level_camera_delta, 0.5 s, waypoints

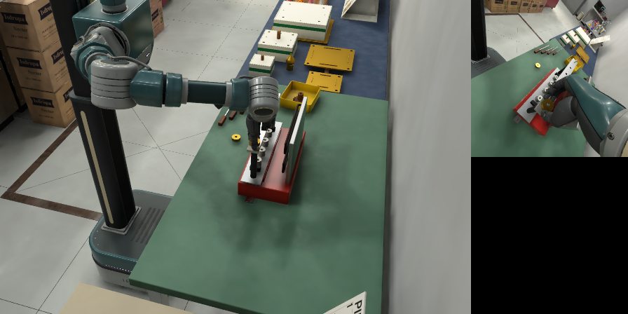R 54 724 922, 0 100 -4, 4 4 100, 22, tips 14 26 124, 24 63 125, 6 64 125, -10 43 56, -22 42 51. Base. Camera 918, 0 65 76, 100 -1 0

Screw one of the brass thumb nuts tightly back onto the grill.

R499500502501610495485t502520494i499494498m500492497r500499501l501499500 B500500500
